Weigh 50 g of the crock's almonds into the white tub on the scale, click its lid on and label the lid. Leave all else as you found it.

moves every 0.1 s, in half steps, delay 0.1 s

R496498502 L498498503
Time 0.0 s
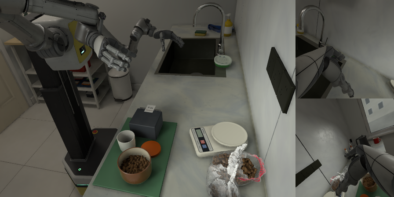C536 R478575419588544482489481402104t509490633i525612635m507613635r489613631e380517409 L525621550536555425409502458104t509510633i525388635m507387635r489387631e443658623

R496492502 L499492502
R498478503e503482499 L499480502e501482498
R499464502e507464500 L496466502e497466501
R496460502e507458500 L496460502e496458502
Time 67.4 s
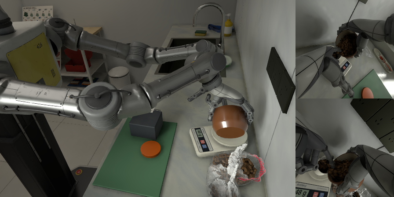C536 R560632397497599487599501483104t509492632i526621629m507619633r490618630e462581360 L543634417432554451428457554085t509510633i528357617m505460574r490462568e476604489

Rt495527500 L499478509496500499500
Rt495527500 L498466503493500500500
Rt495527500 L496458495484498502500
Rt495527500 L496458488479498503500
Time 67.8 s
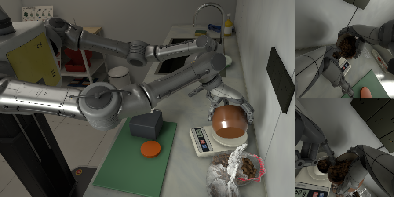C536 R560632397497599487599501483104t509492632i526621629m507619633r490618630e462581360 L543629418431552449428459555085t509510633i528357617m505460574r490462568e477603491

Rt495527500 L497466486482498502500
Rt495527500 L498476489486498500500
Rt495527500 L496486492492500502500
Rt495527500
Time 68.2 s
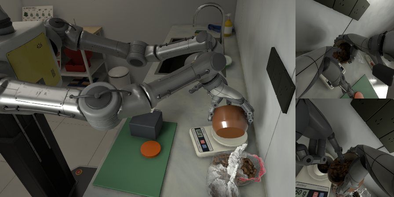C536 R560632397497599487599501483104t509492632i526621629m507619633r490618630e462581360 L544623416432545442427465559085t509510633i528357617m505460574r490462568e477604491

Rt495527500
Rt495527500
R494494498503500499500t495527500 L494498506
R491492496508502498500t495527500 L495496518501498498500
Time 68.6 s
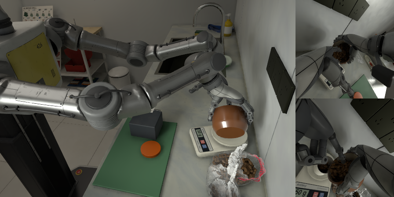C536 R560632398497599488599501483104t509492632i526621629m507619633r490618630e462581360 L544623415431544442428465560085t509510633i528357617m505460574r490462568e477603491

R486492493514504497500t495527500 L491494532504496498500
R483490493519504496500t495527500 L473502545512492493500e485532559
R481490490523504494500t495527500 L453514553518488490500
R479486491525506495500t495527500 L440520554521484490500
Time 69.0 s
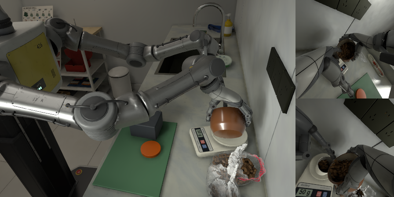C536 R558631397499600500598500480104t509492632i526621629m507619633r490618630e460584353 L541624423436550442424464554085t509510633i528357617m505460574r490462568e475608499

R476484489528508494500t495527500 L435522551524484489500
R472480489532510492500t495527500 L435524548524484489500
R469478485534512491500t495527500 L436524546524484489500
R469476482535512490500t495527500 L437522545523486491500
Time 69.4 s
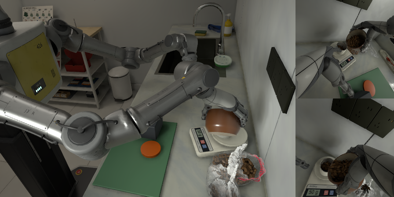C536 R553628395506597522597500474104t509492632i526621629m507619633r490618630e455590341 L528630434448565444414463536085t509510633i528357617m505460574r490462568e465620518

R468476479537512488500t495527500 L443522539522488493500
R467476474538512489500t495527500e454552450 L459516530516490494500
R465476465539510488500t495527500e446556450 L472510520511494495500
R459478456540508486500t495527500 L486506510506498499500
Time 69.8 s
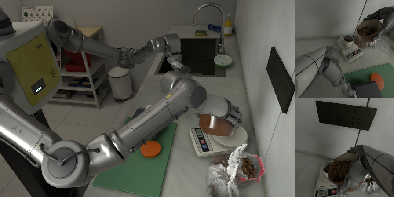C536 R547623391517587547594500465104t509492632i526621629m507619633r490618630e446599329 L518635443458575449409465523085t509510633i528357617m505460574r490462568e457625529

R447482453540508486500t495527500
R426494456538506486500t495527500 L497498501
R406506465533504486500t495527500
R397514475528502487500t495527500
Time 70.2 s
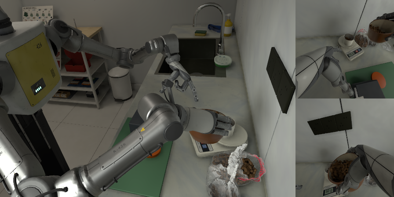C536 R535621383529568567591501460104t509492632i525621629m507619633r489618630e429612315 L518635443458576451409464522085t509510633i528357617m505460574r490462568e455626530

R394520483523500491500t495527500e394560464
R396524487520498492500t495527500
R395526488520498492500t495527500
R395524488520498492500t495527500
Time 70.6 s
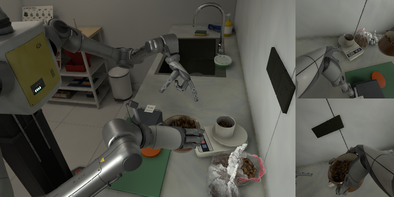C536 R513625379535553577591500459104t509492632i525621629m507619633r489618630e405624306 L518635443458576451409464522085t509510633i528357617m505460574r490462568e455626530

R395524488520498492500t495527500
R395526488519498493500t494527500e383526488
R397528490519498493500t494527500
R405532492516498494500t494527500
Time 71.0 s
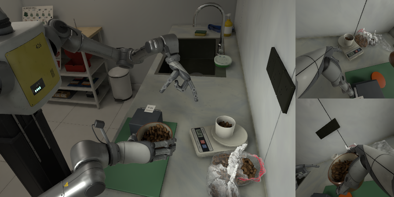C536 R491630375538540584591501459104t509492632i525621629m507619633r489618630e379631302 L517635443458576451409464522085t509510633i528357617m505460574r490462568e456626530

R416536493511498495500t494527500
R435544493503498499500t494527500
R457550496495498504500t494527500
R478554500486498507500t494527500
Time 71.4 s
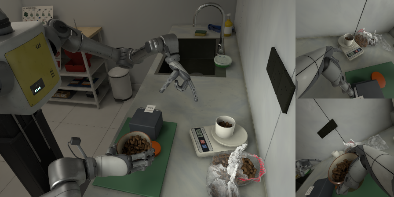C536 R475639373538535586591501459104t509492632i525621629m507619633r489618630e358630300 L517635443458576451409464522085t509510633i528357617m505460574r490462568e456626530

R492554502480498508500t494527500
R497548501483500508500t494527500
R497538501489500505500t494527500
R496528499493500503500t494527500
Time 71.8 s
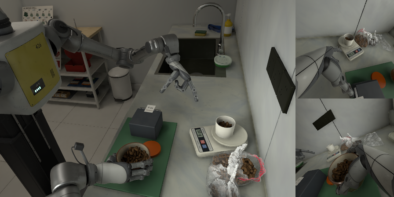C536 R473651373536546581591501459104t509492632i525621629m507619633r489618630e356631301 L518635443458576451409464522085t509510633i528357617m505460574r490462568e456626530

R496518499t494527500
R497510501t494527500
Rt494527500
Rt494527500
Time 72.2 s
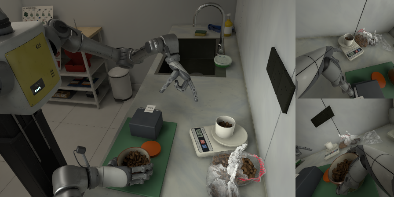C536 R473655373535548580591501459104t509492632i525621629m507619633r489618630e355632301 L518635443458576451409464522085t509510633i528357617m505460574r490462568e456626530

Rt494527500
Rt494527500
Rt494527500
R499496504t494527500 L499498502
Rt494527500 L501498503
Rt494527500
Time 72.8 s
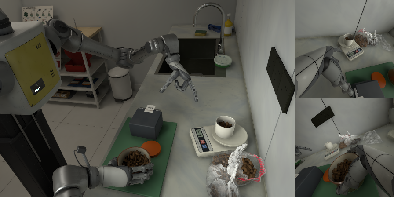C536 R473655373535548580591501459104t509492632i525621629m507619633r489618630e356632302 L518635443458576451409464522085t509510633i528357617m505460574r490462568e456626530

Rt494527500
Rt494527500
Rt494526500i499476506m500482502r501490502
R499498502t497512501i500489504m500491501r500495501
Rt500499500i500500501m499500500r500500501
Ri500499500m500501500r500501500
Rt500499500i500499500
Rt500501500i500498500m500500499r500500499
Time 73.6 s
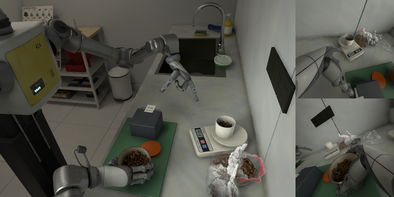C536 R473655373535548580591501459104t509489632i525624628m507620633r489620630e356633302 L518635443458576451409464522085t509510633i528357617m505460574r490462568e456625530

Rt500501501i500500499m500501498r500501499
Rt500499501i500504496m500505496r500504497
Rt499493497i500511491m500508493r500506495
Rt499487493i500516487m500509492r500506494
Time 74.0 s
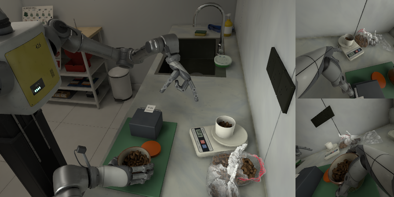C536 R473655373535548580591501459104t508485631i525624626m507622631r489621629e356632302 L518635443458576451409464522085t509510633i528357617m505460574r490462568e456625530

Rt498483491i500514489m500509492r500506494
Rt499488494r500507494
Rt499494497i499502498m500502498
Rt500501500i499499501m499499501
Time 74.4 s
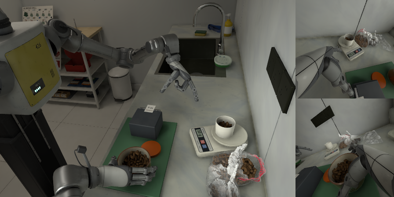C536 R474655373535548580591501459104t506470624i525641613m507633622r489629621e356633302 L518635443458576451409464522085t509510633i528357617m505460574r490462568e456625530

Ri500498502m499498502
R496486499t500501501i500498503
R494468494i500497503m500499501
R493450488497500501500
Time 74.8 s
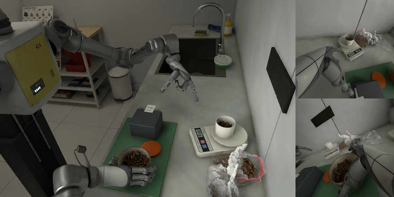C536 R473654373535548580591501459104t506470624i525640615m506632623r489632619e356632302 L518635443458576451409464522085t509510633i528357617m505460574r490462568e456625530

R495432489492498502500i500497502
R500432500482496505500i500497503
R506444513472494510500i500497503
R511456527462494514500i500497503
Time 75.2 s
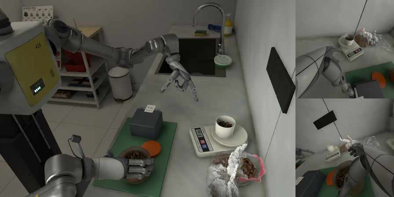C536 R473642371533554577592500460104t507472625i525636618m506631623r489632619e358627297 L518635443458576451409464522085t509510633i528357617m505460574r490462568e456625530

R517462535454492515500i500497502
R520466539449492516500i500497502e646468503
R520472539446492517500i500497502e657464517
R519476544446492517500e663460533
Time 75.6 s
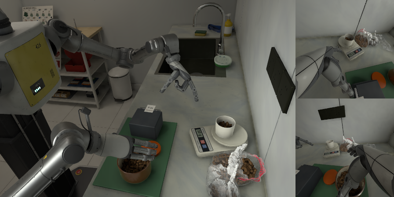C536 R476635377522579557594499465104t507472625i525632621m506631623r489632619e382622296 L518635443458576451409464522085t509510633i528357617m505460574r490462568e456625530

R520480546447492518500
R524486551446492520500
R526494558446490520500e659432576
R528512564457492515500e634424573
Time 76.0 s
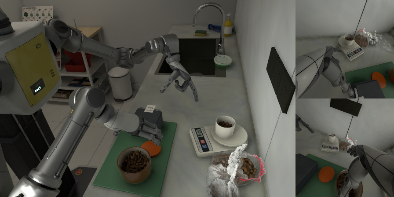C536 R480632385509597524596499471104t507472625i525630622m506631623r489632619e416613305 L518635443458576451409464522085t509510633i528357617m505460574r490462568e456625530

R529534565472494510500e600432563
R524540551485496505500e565450547
R516534534e537468531
R507520519e517482514
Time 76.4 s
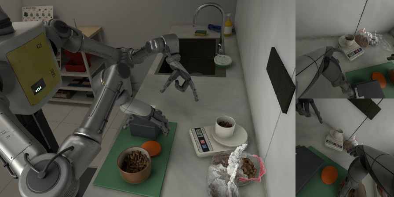C536 R486638397500600500597500475104t507472625i525630622m506631623r489632619e439599319 L518635444458576451409464522085t509510633i528357617m505460574r490462568e456625530

hold
R497500501
hold
hold
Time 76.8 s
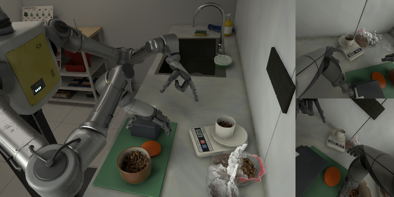C536 R487641399500600500597500476104t507472625i525630622m506631623r489632619e441596320 L518635444458576451409464522085t509510633i528357617m505460574r490462568e456625530

hold
hold
R497500498
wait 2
R498498499
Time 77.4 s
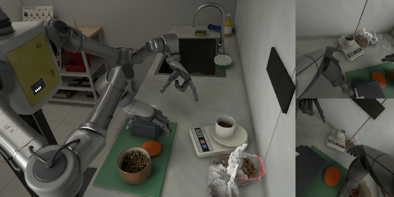C536 R487641399500600500597500476104t507472625i525630622m506631623r489632619e441596320 L518635444458576451409464522085t509510633i528357617m505460574r490462568e456625530

Rt500499499i500499501r500499500
Rt500503502i500495506m500496503r499488505
Rt501511505i501489509m500490507r498449504
Rt502516508i501486510m500485510r499420477
Rt502512505i501486507m501486509r501430453
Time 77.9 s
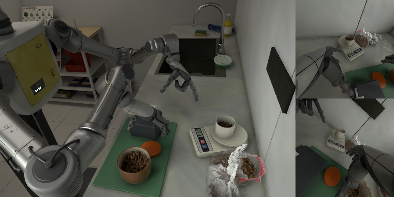C536 R487641399500600500597500476104t507479629i525623630m506625628r487597625e441596320 L518635444458576451409464522085t509510633i528357617m505460574r490462568e456625530

Rr502464455
Rm500495502
Rr501499493
Rt500501500i500499500r500500494
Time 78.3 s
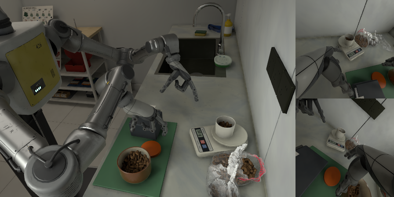C536 R487641399500600500597500476104t509489633i526612635m507613635r489543577e441596320 L518635444458576451409464522085t509510633i528357617m505460574r490462568e456625530

R497508501t501504501i500496501m500496500
R496526499t500507502i500494501
R497548498t500515503i499491502m500492501r500500497
R498564499t500501500i500499500m500499500r501500500
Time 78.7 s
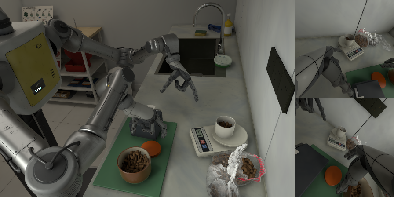C536 R487645399500600500597500476098t509494634i526607636m507609635r489543571e440598320 L518635444458576451409464522085t509510633i528357617m505460574r490462568e456625530

R498566499500502500500i500503500
R497560498i500504499r500500501
R498548499500500500500e488530504
R498538499e489526505
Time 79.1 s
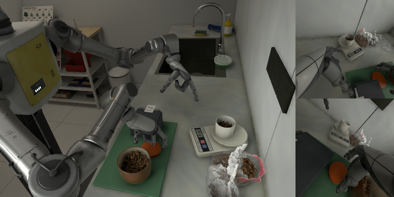C536 R487659399499600500597501475098t509494634i526608636m507608635r490543571e438604321 L518635444458576451409464522085t509510633i528357617m505460574r490462568e456625530

R497528501
R496526499
R497518501
hold
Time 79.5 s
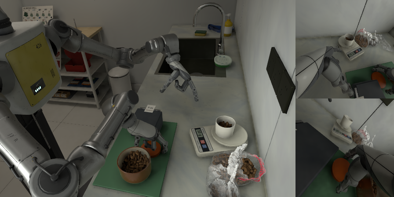C536 R487666399499600500597501475098t509494634i525608635m507609635r489543571e436609321 L518635444458576451409464522085t509510633i528357617m505460574r490462568e456625530

hold
Rm501499500
R498500499500500500500t501503500i500496500m501496500
Rt501504500i500495500m501494500
Rt501504500i500495500
Rt501504500i500496500m500494501
Rt501504500i500496500m500494501
Rt501504500i500496500
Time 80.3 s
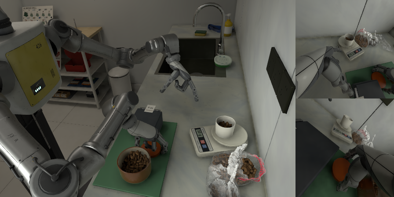C536 R487666399500600500597500475087t510500634i525601636m507605635r489543571e436609321 L518635444458576451409464522085t509510633i528357617m505460574r490462568e456625530

Rt501504500i500496500m500495500
Rt501504500i500495500m500495500
Rt500499500i501500500
Rt500499500i500501500m500495500
hold
Rm500495500
Rm500495500
Rm500495500
Rm500495500
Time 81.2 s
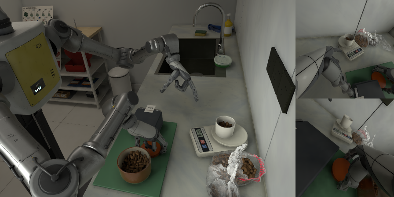C536 R487666399500600500597500475081t511502634i525599635m507599635r489543571e436609321 L518635444458576451409464522085t509510633i528357617m505460574r490462568e456625530

Rm500495500
hold
Rt500502500i500499500m500499500
Rt500507500i500497500m500497500r500500499
Rt500511500i500495500m500495500r500500497
Rt500512500i500494500m500493500
Rt500510501r500500497
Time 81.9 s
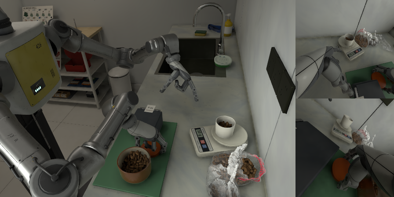C536 R487666399500600500597500475078t511504634i526598635m507598635r489544570e436609321 L518635444458576451409464522085t509510633i528357617m505460574r490462568e456625530

Rt500512501i499492501m500491500r500500497
Rt500512501r500500497
Rt500512500r500500497
Rt500512500i499493500r500501497
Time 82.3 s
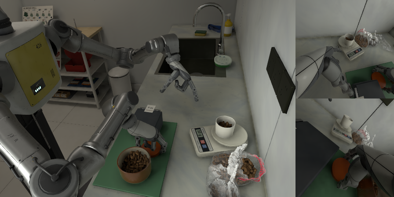C536 R487666399500600500597500475077t511504634i526597636m507597635r489544566e436609321 L518635444458576451409464522085t509510633i528357617m505460574r490462568e456625530

Rt500512500r500501497
R497488501t501524499i499487500m499486499
R497470501t502539495i499480499m499480497r500501499
R498444499t503543493i498478499m499479497r500501499
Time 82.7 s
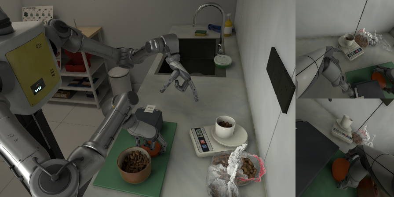C536 R487666399500600500597500475076t511504634i526597636m507596635r489545563e436609321 L518635444458576451409464522085t509510633i528357617m505460574r490462568e456625530

R498424499t503543492m500479496r500501499
R506408502t503543492r500501498e521458502
R518402502t502542492e524454507
R544412505t502542493e530454517
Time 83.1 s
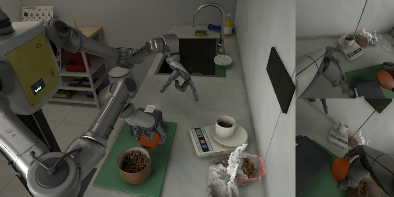C536 R488651399500600500597500475074t511506634i526596636m506595635r489546561e439601320 L518635444458576451409464522085t509510633i528357617m505460574r490462568e456625530

R577432510t502542493
R604456513500502500500t502542493
R615478514t502542493
R620488514t502542493e536488557
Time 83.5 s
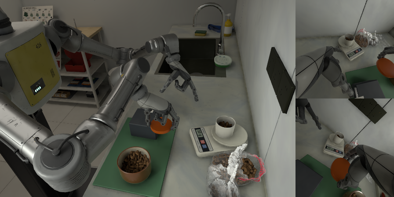C536 R503636401499600500597501475074t511505634i526596636m507595635r489546560e446592326 L518635444458576451409464522085t509510633i528357617m505460574r490462568e456625530

R623490514t502542493e536492565
R621492513499502497500t502542493e537490572
R621492513t502542493
R620492514t502542493
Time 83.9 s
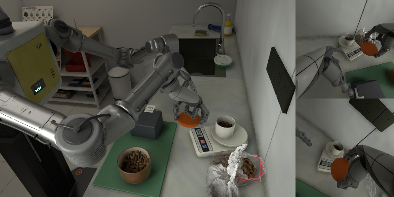C536 R530634404498600500596502474074t511505634i526596636m507595635r489546560e454588339 L518635444458576451409464522085t509510633i528357617m505460574r490462568e456625530

R620492514t502542493
R608498511t502542493
R587506509t502542493
R554520505500502493500t502542493
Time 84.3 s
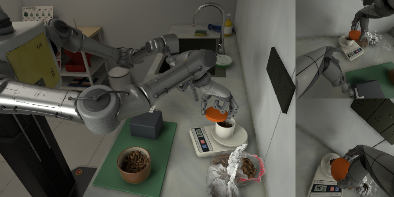C536 R555633407497600500596503474074t511505634i526596636m507595635r489546560e462582360 L518635444458576451409464522085t509510633i528357617m505460574r490462568e456625530

R519530500t501542493
R501528496t501542493
R496514495499500497500t501542493
Rt501542493
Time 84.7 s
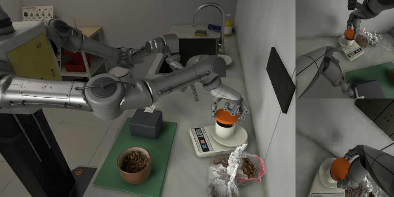C536 R563638408499600500596501473074t511505634i526596636m507595635r489546560e463582369 L518635444458576450409464522085t509510633i528357617m505460574r490462568e456625530

Rt501542493
Rt501542493
Rt501542493
Rt501542493
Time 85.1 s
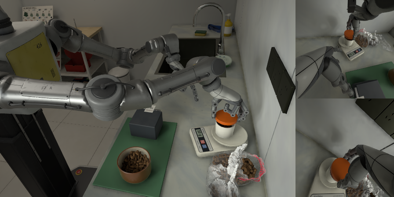C536 R563639408500600500596500473074t511505634i526596636m507595635r489546560e463582369 L518635444458576450409464522085t509510633i528357617m505460574r490462568e456625530

R494496494t501542493
Rt501542492m501479496
Rt501542492
Rt501542493
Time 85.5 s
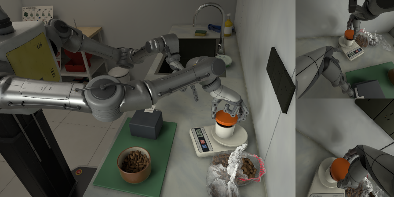C536 R563639408500600500596500473074t511506634i526596636m507595635r489546560e463582369 L518635444458576450409464522085t509510633i528357617m505460574r490462568e456625530

Rt501542493
R496500499t501542493
R497514501t501542493
R497524501t501542493
R497524501501500498500t501542493
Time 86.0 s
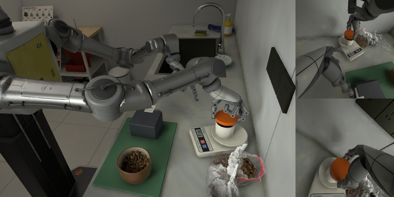C536 R563640408500600500596500473074t511505634i526596636m508595635r489546560e463583369 L518635444458576450409464522085t509510633i528357617m505460574r490462568e456625530

R496518499t501542493
R495516497t501542493
R495514497t501542493
R496514499t501542493
